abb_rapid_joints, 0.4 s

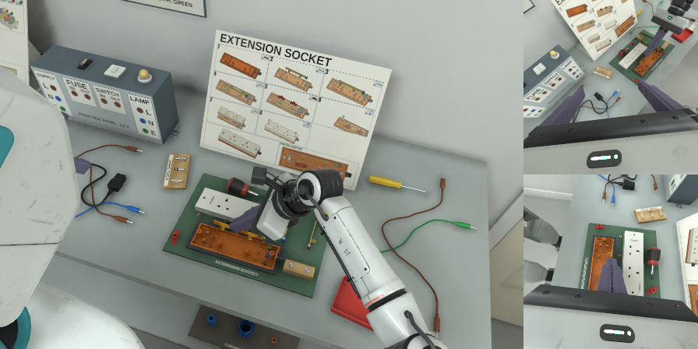R joints 67 46 -66 98 -79 73 -45, 477 -97 64, -1 59 -81, 100 1 0, 0. L joints 63 61 -21 133 -88 97 26, 413 203 266, 52 -39 -76, -61 -80 0, 128. Torso joints 337. Camera 51 -293 821, 59 21 -78, 36 -93 3
T_ROB_R: MoveAbsJ [67.1,46.3,-65.8,97.8,-79.5,73.0,-45.2], vmax, fine, tool0;
T_ROB_R: g_MoveTo 0.3;
T_ROB_L: MoveAbsJ [63.5,60.8,-20.7,132.6,-88.0,96.7,26.1], vmax, fine, tool0;
T_ROB_L: g_MoveTo 128.0;
Set_torso [337.4];

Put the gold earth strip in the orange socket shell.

T_ROB_R: MoveAbsJ [66.7,45.8,-65.7,96.2,-78.4,74.2,-49.3], vmax, fine, tool0;
T_ROB_R: g_MoveTo 0.0;
